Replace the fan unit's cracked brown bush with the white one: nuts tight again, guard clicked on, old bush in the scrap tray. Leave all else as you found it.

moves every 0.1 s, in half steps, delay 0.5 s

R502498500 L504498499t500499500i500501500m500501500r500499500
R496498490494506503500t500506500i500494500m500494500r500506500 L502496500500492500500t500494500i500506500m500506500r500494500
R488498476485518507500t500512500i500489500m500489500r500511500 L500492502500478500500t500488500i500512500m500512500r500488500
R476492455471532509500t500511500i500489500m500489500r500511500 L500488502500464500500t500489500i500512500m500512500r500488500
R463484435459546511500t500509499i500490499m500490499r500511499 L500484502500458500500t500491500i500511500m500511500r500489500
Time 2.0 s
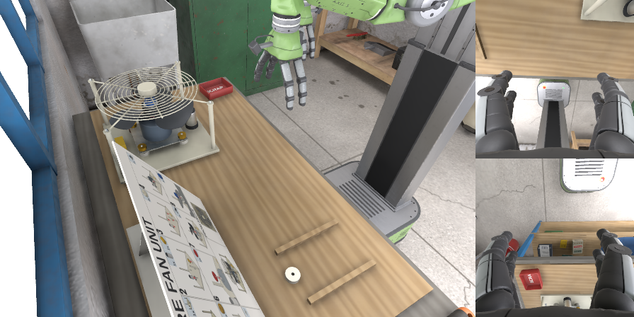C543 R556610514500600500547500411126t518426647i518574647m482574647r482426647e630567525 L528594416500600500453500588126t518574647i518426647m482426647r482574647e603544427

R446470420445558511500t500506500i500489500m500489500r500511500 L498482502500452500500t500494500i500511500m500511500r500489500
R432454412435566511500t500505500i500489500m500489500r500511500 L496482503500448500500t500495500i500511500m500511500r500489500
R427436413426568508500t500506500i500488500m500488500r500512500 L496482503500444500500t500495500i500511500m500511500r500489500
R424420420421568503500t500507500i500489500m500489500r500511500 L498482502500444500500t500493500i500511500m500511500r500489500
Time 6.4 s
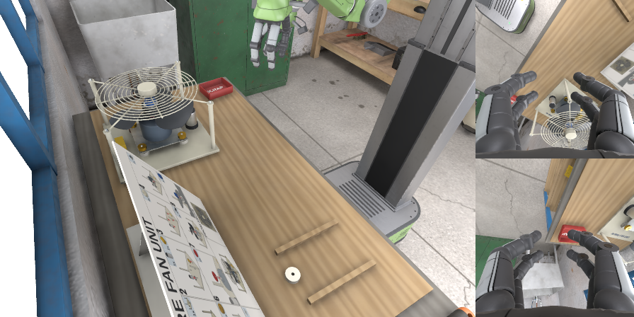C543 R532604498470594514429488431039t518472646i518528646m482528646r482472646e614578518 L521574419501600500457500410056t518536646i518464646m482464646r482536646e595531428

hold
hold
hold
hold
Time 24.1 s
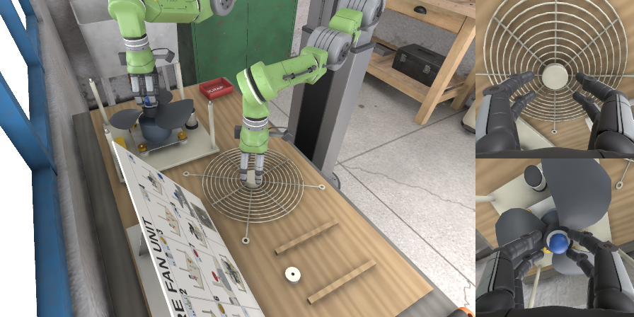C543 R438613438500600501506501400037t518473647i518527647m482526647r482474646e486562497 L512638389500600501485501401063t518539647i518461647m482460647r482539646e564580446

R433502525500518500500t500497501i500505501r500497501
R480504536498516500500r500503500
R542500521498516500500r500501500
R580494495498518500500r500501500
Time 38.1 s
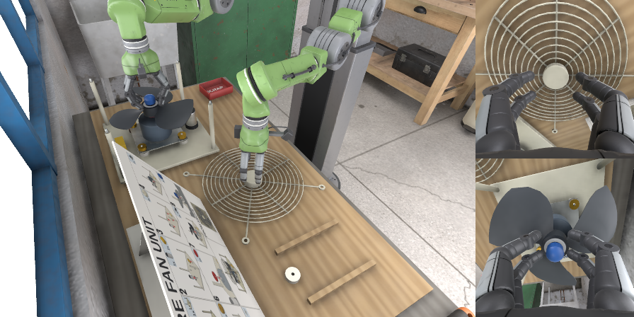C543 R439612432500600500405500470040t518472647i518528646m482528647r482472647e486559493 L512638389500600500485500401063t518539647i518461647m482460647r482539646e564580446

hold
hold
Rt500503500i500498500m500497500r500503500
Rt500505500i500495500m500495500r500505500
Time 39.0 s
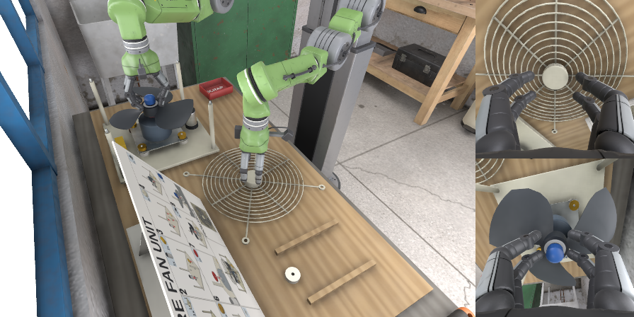C543 R439612431500600500405500470039t518472647i518528646m482528647r482472647e486559492 L512638389500600501485501401063t518539647i518461647m482460647r482539646e564580446

Rt500515494i500478491m500476490r500525490
Rt500511495i500483493m500478491r500523491
Rt500492504i500510505m500499501r500501501
Rt500488505
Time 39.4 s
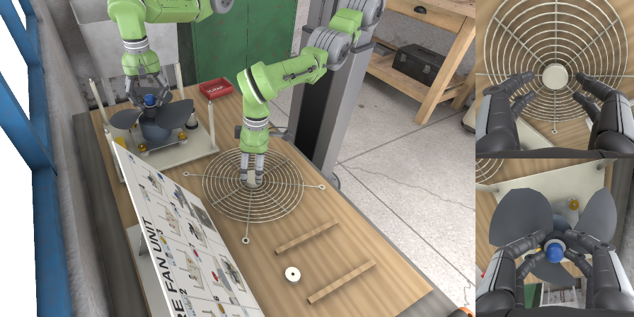C543 R439612431500600500405500470029t518478647i518523646m482523647r482477647e486559493 L512638389500600501485501401063t518539647i518461647m482460647r482539646e564580446

hold
R503498506500492500500m500497500r500503500
R510500509500450500500r500504499
R514500512500406500500m500496500
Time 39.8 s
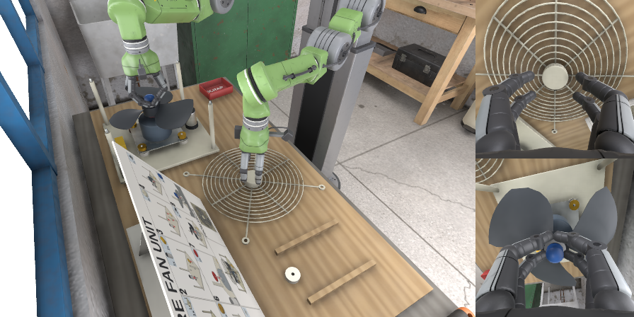C543 R439612431500600500405500470000t518492642i518504640m482521646r482479646e486559493 L512638389500600501485501401063t518539647i518461647m482460647r482539646e564580446

R515498516500384500500i500501500m500496499r500504499
R513496518500378500500m500496499r500504499
R510496521500376500500m500496499e504516510
R506498521502378500500m500495499e502514510
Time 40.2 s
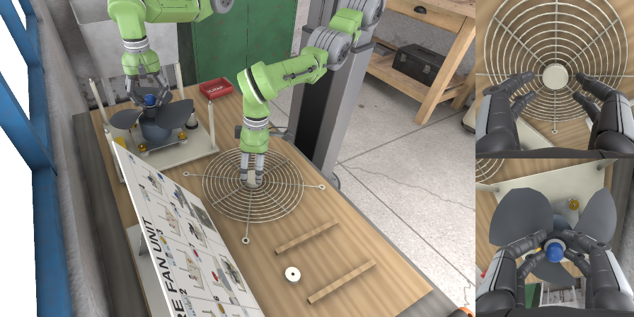C543 R439612431500600500405500468022t518480646i518519647m482522647r482478647e486559493 L512638389500600501485501401063t518539647i518461647m482460647r482539646e564580446

R502498522502378500500m500495498r500505498e501510508
R497498521500376500500e497506509
R493498519500376500500m500494498e495504507
R491496518500378500500e493498505
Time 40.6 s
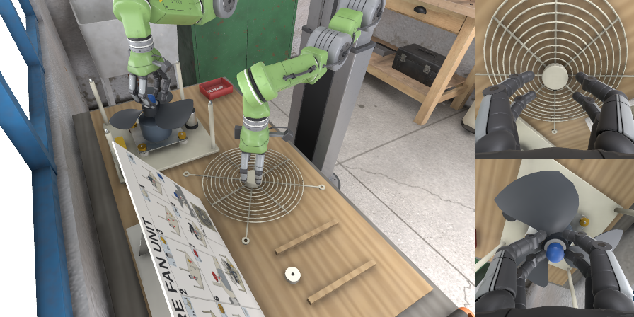C543 R442612434500600500453500412024t518480647i518520647m482522648r482479647e488563495 L512638389500600501485501401063t518539647i518461647m482460647r482539646e564580446

R489496516500378500500m500494498
R486496513500378500500
R483498509500378500500m500494498r500506499
R483498505500378500500m500494498r500506498
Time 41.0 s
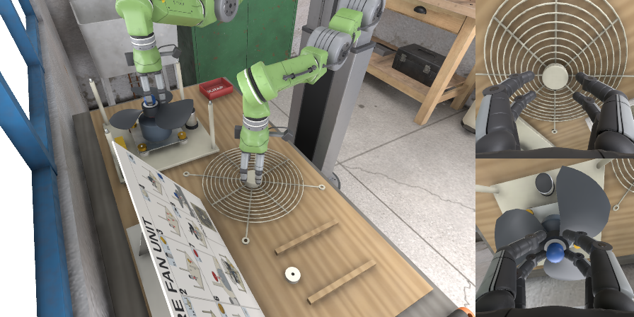C543 R442612437500600500539500408024t518480647i518520647m482521647r482479647e489567497 L512638389500600501485501401063t518539647i518461647m482460647r482539646e564580446

R484498499500376500500
R485498494500378502500r500507498
R487498492498378502500m500494498
R490498489498378500500m500493498
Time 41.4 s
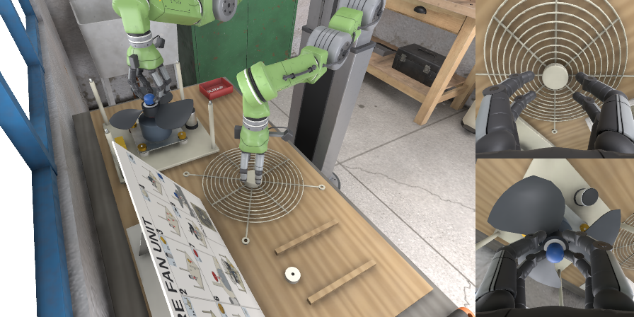C543 R440612440500600500592500462024t518480647i518520647m482521647r482479647e487566499 L512638389500600501485501401063t518539647i518461647m482460647r482539646e564580446

R494496487500378500500r500507498
R498498486500378500500
R502498486498378500500r500508498
R506498485498378500500
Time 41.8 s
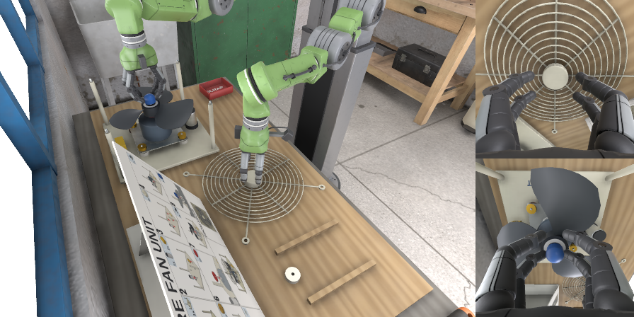C543 R436612440500600500588500548024t518480647i518520647m482521647r482479647e485561498 L512638389500600501485501401063t518539647i518461647m482460647r482539646e564580446

R510496486498378500500
R512496490500378500500m500492498
R515498493500378500500r500508498
R515498495498386500500
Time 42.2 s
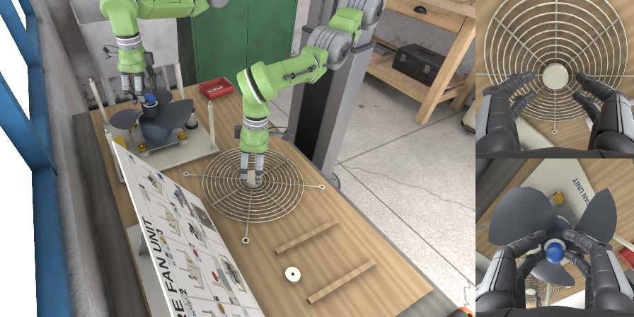C543 R434612437500600500519500598024t518480647i518520647m482521647r482479647e483555495 L512638389500600501485501401063t518539647i518461647m482460647r482539646e564580446

R512498500498428500500r500509498
R507494503500472500500
R503492504
R501488504
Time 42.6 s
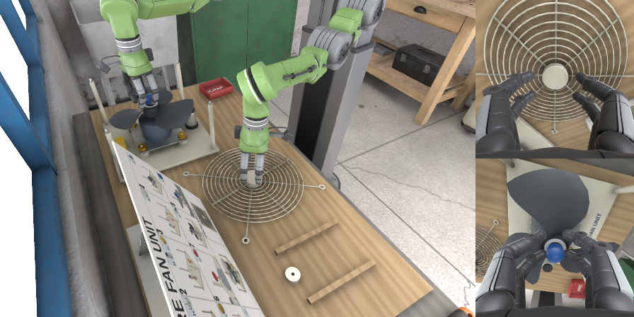C543 R435612433501600500428500569024t518480647i518520647m482521647r482479647e483550493 L512638389500600501485501401063t518539647i518461647m482460647r482539646e564580446

R503486504m500491498
R503480504
R503476504m500491497
R503476506
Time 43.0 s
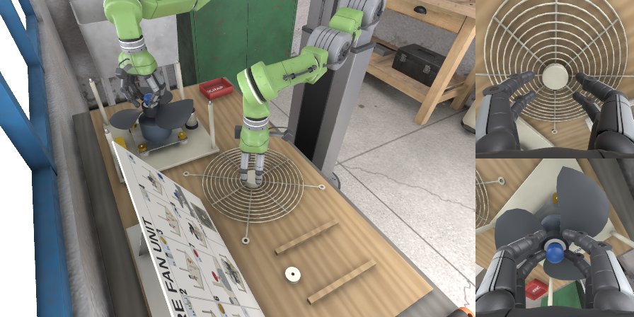C543 R437612431500600500402500522024t518480647i518520647m482521647r482479647e485548493 L512638389500600501485501401063t518539647i518461647m482460647r482539646e564580446

R501476506m500490497
R501480506r500509497
R501486504r500510497
R503494504
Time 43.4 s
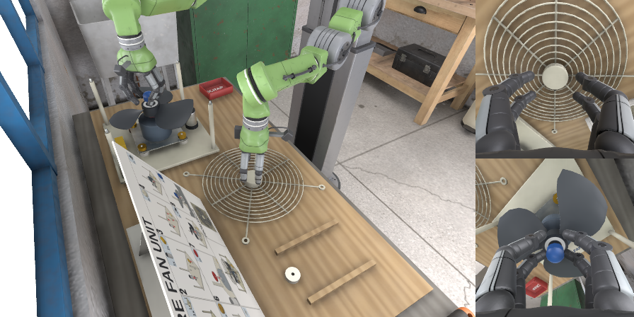C543 R437609431500600500402500522024t518480647i518520647m482521647r482479647e485547492 L512638389500600501485501401063t518539647i518461647m482460647r482539646e564580446

Rm500490497
hold
hold
hold
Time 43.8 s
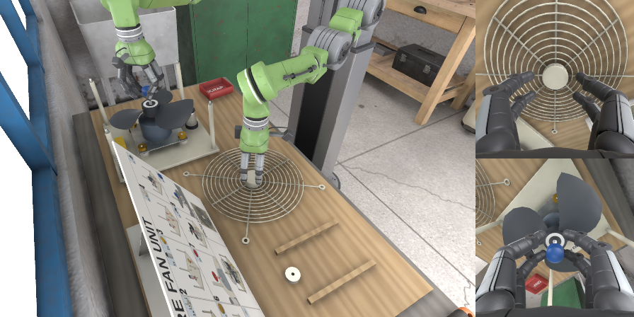C543 R437605431500600500402500522024t518480647i518520647m482521647r482479647e485545492 L512638389500600501485501401063t518539647i518461647m482460647r482539646e564580446

hold
R501498506
hold
Rm500489496r500510496
Rr500511496
hold
R498500514500508500500 L501480504
R491504530500524500500 L501448504
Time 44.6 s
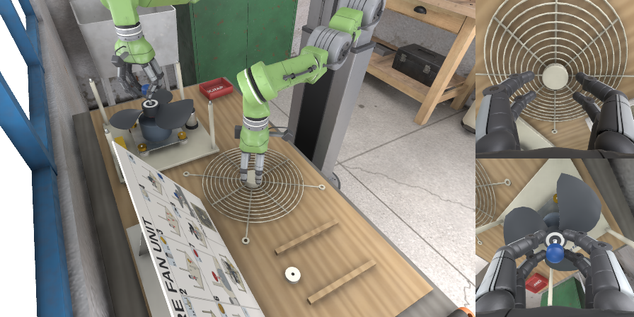C543 R437604431500600500402500522024t518480647i518520647m482521647r482479647e485544492 L512638389500600501485501401063t518539647i518461647m482460647r482539646e564580446

R480508550498542500500 L493414507500498500500
R472510563498556500500 L484388513500496500500
R470512572500562500500 L469380523500494500500t500495500i500505500m500505500r500495500
R466512575500564500500 L451388535500490498500
R466512573500564500500 L430408544502486498500t500499500i500501500m500501500r500499500
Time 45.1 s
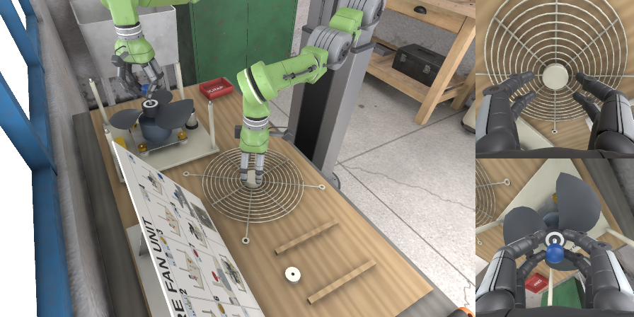C543 R437604432501600501403500524024t518480647i518520647m482520646r482479647e485545493 L512637389500600501485501401063t518539647i518461647m482460647r482539646e564579446

R467512570502566500500 L416430555502482500500t500492499i500513498m500513498r500487498
R469512570502566500500m500489497 L405454563500480500500t500499500i500502500m500502500r500498500
R467512570500564500500r500512497 L400474568500478500500t500493499i500510499m500510499r500491499e437472509
R467514570500564500500 L398488568500478500500t500502501i500496501m500496501r500504501e435476509
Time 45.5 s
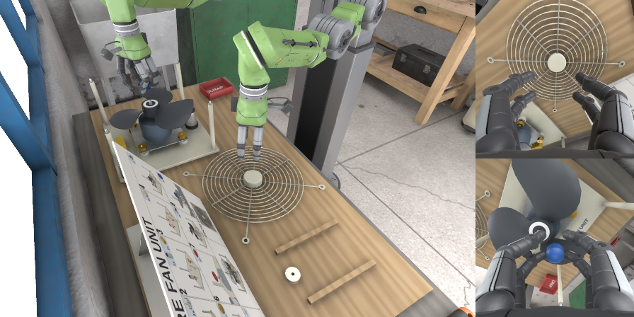C543 R432606442500600499415501552024t518480647i518520647m482520646r482479647e483553501 L510619390500600500487500401062t518539647i518461647m482461647r482539646e562570445

R470512572500564500500e487514533 L396494568500478502500t500502500e429488510
R471516570502564500500m500488496r500512496e489514532 L396498570500476502500e456498503
R470518566502560500500 L396498568500476502500i500497500
R475540557502552500500 L396500568500478500500
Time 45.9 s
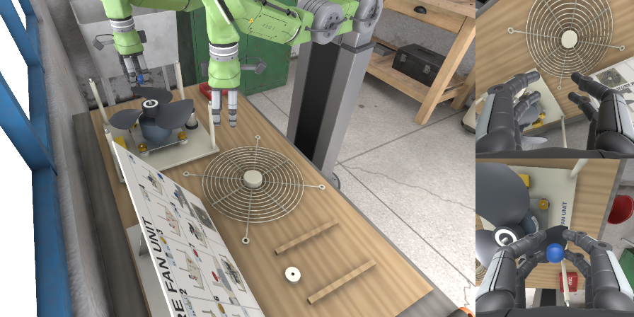C543 R424609458500600500454501589024t518480647i518520647m482520646r482479647e482559509 L492601401501600500500500400045t518532646i518470646m482470646r482530646e551561445

R481564544500542500500 L396498566498478502500
R491590530500528500500 L405500563499478504500
R496604515m500487496 L418500552501482504500
R501598504500504502500 L442510538501486504500
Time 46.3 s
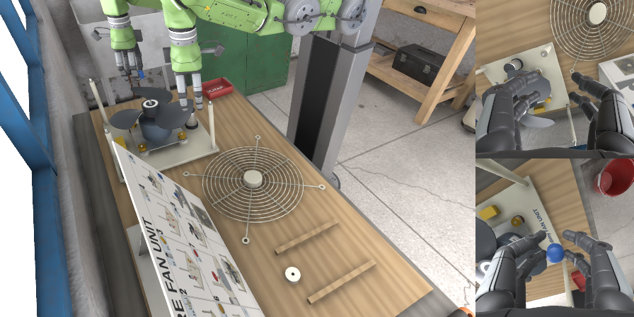C543 R417612473500600499499501600024t518480647i518520647m482521647r482480647e480564517 L469599416501600500516500401050t518533646i518467647m482467647r482533647e537557448

R504582499 L465528522
R506560499 L484544511500496502500
R506540499 L496552503
R504524499t500495500i500506500m500493497r500506497 L504542499
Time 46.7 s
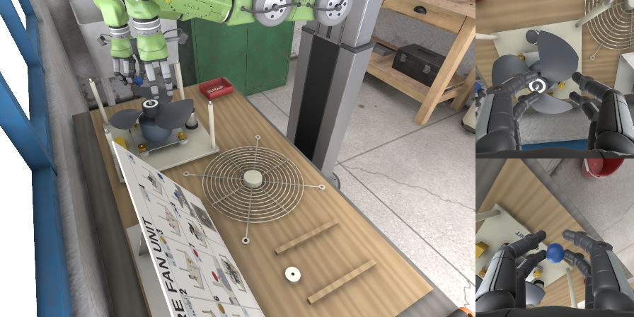C543 R412626482501600499530500595024t518480647i518520647m482521647r482480647e479571522 L448599430502600500532500405052t518534646i518466647m482467647r482533647e520552452

R504510499t500489500i500511500m500500497r500499497 L506520499
Rt500489500i500512500m500503498r500495498
Ri500510500m500505498r500494498
Rt500497500i500508500m500506500r500493500
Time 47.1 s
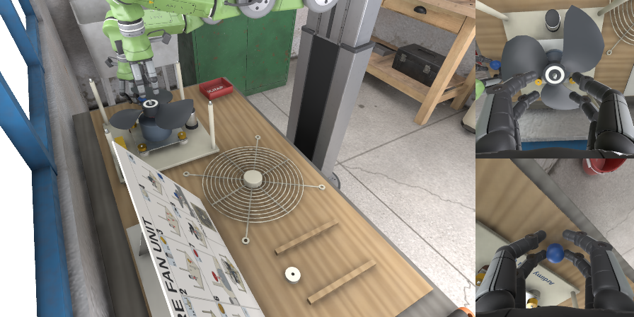C543 R412644483501600500532500595024t518480647i518520647m482521647r482480647e479577522 L438605436501600500539500408052t518534646i518466647m482466647r482533647e512549454

R502496500m500508502r500493502
R502490500m500507502r500494502 L504500499
R502480500i500501500
R504470501i500498500
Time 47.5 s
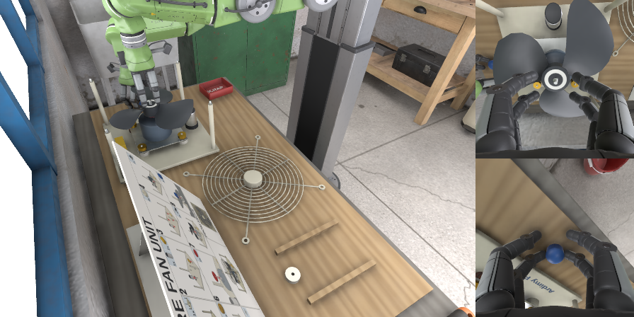C543 R412647483500600500532500595041t518471647i518527647m482522645r482478645e479578522 L437610436501600500539500408052t518534646i518466647m482466647r482533647e513551454

R504462501
R504458501
R502454500
R502466500
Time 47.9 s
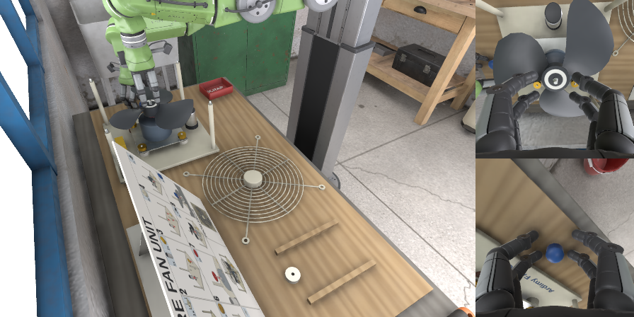C543 R412647483500600500532500595051t518468647i518535647m482530646r482470646e479577522 L437610436501600500539500408052t518534646i518466647m482466647r482533647e513551454

hold
R504496501
hold
hold
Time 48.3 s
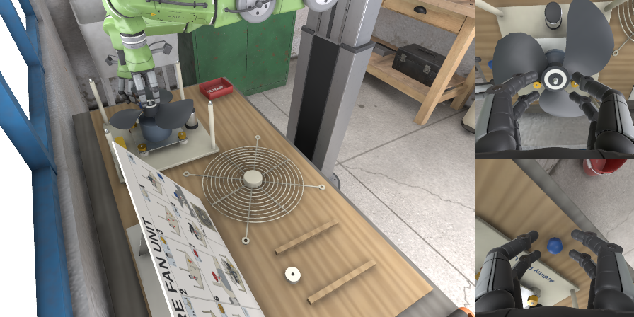C543 R412640483500600499532501595049t518468647i518533647m482532646r482468646e480576523 L437610436501600500539500408052t518534646i518466647m482466647r482533647e513551454

hold
R504496499
R504496497 L508498499
L510498498
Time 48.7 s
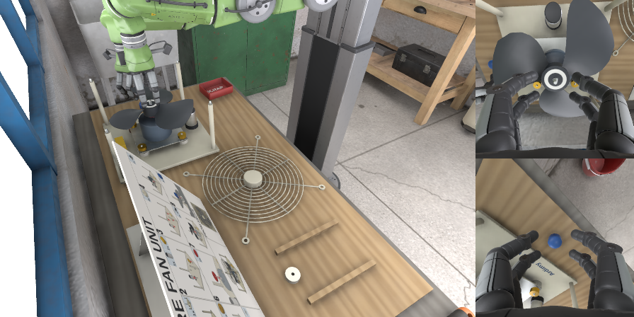C543 R412636483500600500532500595049t518468647i518533647m482532646r482468646e479575522 L437610436501600500539500408052t518534646i518466647m482466647r482533647e513551454

R504498497 L508498499
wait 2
L504514499
L504530499500502502500
L506532499
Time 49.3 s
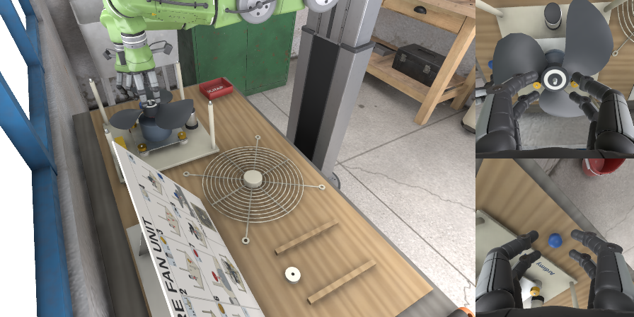C543 R412636483500600500532500595049t518468647i518533647m482532646r482468646e479575522 L438610436501600500539500408052t518534646i518466647m482466647r482533647e513552454

L506524499500502500500t500498500i500503500m500503500r500497500
L504512499t500492500i500505500m500505500r500495500
L504504501t500490500i500505500m500505500
Lt500496500i500505500m500505500r500495500
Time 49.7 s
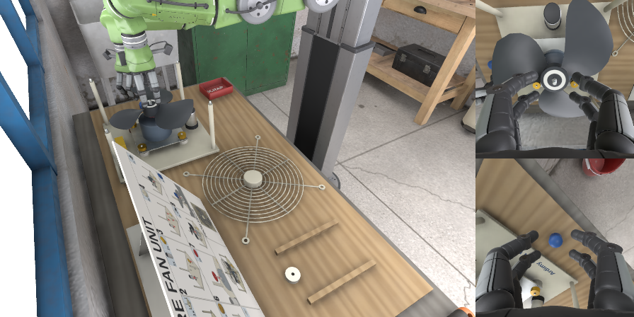C543 R412636482500600500532500595049t518468647i518533647m482532646r482468646e479575522 L438611435501600500539500408052t518534646i518466647m482466647r482533647e513552454

Lt500497500i500505500m500505500r500495500
Lt500501500i500505500m500505500r500495500
Lt500490497i500513496m500513496r500488496
Lt500482494i500525491m500524491r500476491
